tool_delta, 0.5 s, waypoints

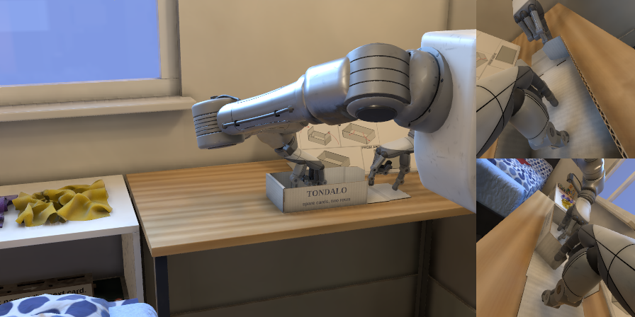R 407 502 1513, -26 97 -2, -96 -26 -14, 38, tips 12 13 134, 16 87 136, 6 47 80, -11 43 72. L 192 527 1491, 0 100 0, -92 0 -39, 32, tips 13 -14 133, 17 -76 134, 7 -47 79, -11 -44 70. Base. Camera 1305, 0 27 96, 100 1 0

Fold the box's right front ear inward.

R495553515495517501485t501511499i501484498m500500499r500500498 L501500516502501501504t500498500i499489501m500500500r500500500 B500500500
